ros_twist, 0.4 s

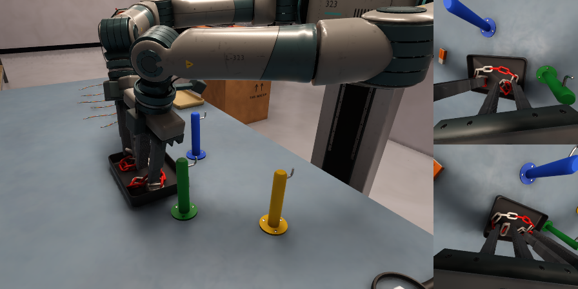R 710 -196 52, 17 30 -94, -6 96 29, 34. L 728 -104 50, 0 -29 -96, 1 96 -28, 34. Camera 975 355 386, -62 -63 -48, -72 69 2

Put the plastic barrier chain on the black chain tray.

right_twist: {linear: {x: -0.007, y: -0.011, z: 0.044}, angular: {x: 0.00, y: 0.00, z: 0.00}}
right_gripper: {position: 0.038}
left_twist: {linear: {x: 0.000, y: 0.010, z: 0.045}, angular: {x: 0.00, y: 0.01, z: 0.00}}
left_gripper: {position: 0.038}
